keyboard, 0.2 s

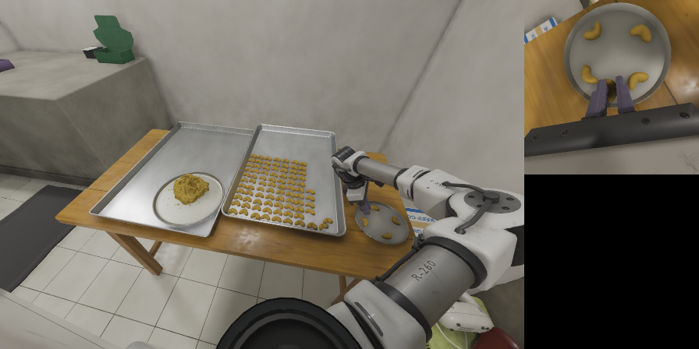R 376 584 419, 51 81 -27, -46 -1 -89, 15. Base. Camera 615, 0 70 71, 100 0 0

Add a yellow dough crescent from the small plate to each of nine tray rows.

> a4 r17 w3 q3 x1
